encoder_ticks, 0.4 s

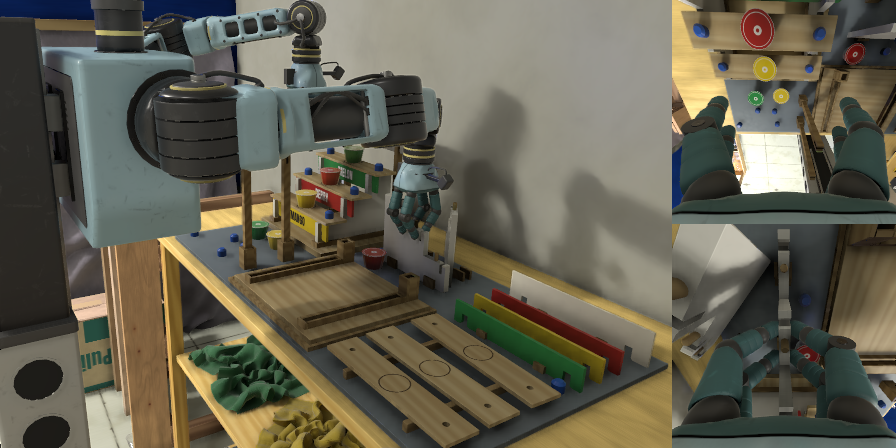R joints 93 2 -104 49 -79 81 46, 577 -20 104, 0 0 -100, -100 1 0, 4, tips 19 -10 130, 19 11 131, -19 11 131, -19 -10 130. L joints 111 51 -95 97 -75 100 -43, 479 232 269, 0 0 -100, 0 -100 0, 112, tips 19 66 131, 19 -66 131, -19 -66 131, -19 66 131. Torso joints 675. Base. Camera -164 -862 477, 53 79 -31, 84 -55 3
3101,2071,863,2607,1152,2970,2575,4,19,-10,130,19,11,131,-19,11,131,-19,-10,130,3312,2627,973,3154,1192,3186,1560,112,19,66,131,19,-66,131,-19,-66,131,-19,66,131,675,0,0,2048

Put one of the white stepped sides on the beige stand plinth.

3183,2102,892,2667,1186,3038,2705,0,19,17,113,19,-28,101,-19,-28,101,-19,28,101,3313,2628,973,3155,1192,3186,1561,112,19,66,131,19,-66,131,-19,-66,131,-19,66,131,675,0,0,2048
